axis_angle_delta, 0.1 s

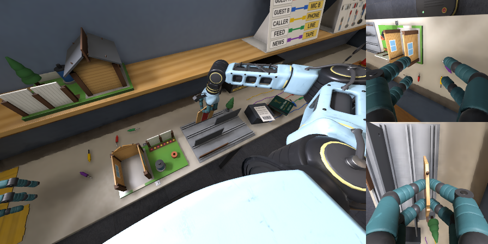R 448 -329 935, 10 -1 -99, 99 -1 10, 0, tips 18 -7 130, 19 8 130, -19 8 130, -19 -7 130. L 345 365 1002, 0 -50 -87, 0 87 -50, 49, tips 19 33 131, 19 -33 131, -19 -33 131, -19 33 131. Base. Head -26 54. Camera 118 -32 1412, 52 -26 -81, -44 -90 0

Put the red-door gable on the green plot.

right position: -2.1 6.2 1.1; rotation: 0.68 0.73 0.06 0.5; gripper: 0.0; thumb: 0.0 2.1 -1.3; index: 0.0 -3.2 -2.3; middle: 0.0 -3.2 -2.3; ring: 0.0 3.2 -2.3
left position: 0.0 0.0 0.0; rotation: -0.83 -0.47 0.29 0.1; gripper: 5.0; thumb: 0.0 0.0 0.0; index: 0.0 0.0 0.0; ring: 0.0 0.0 0.0
base: 0.0 0.0 0.0
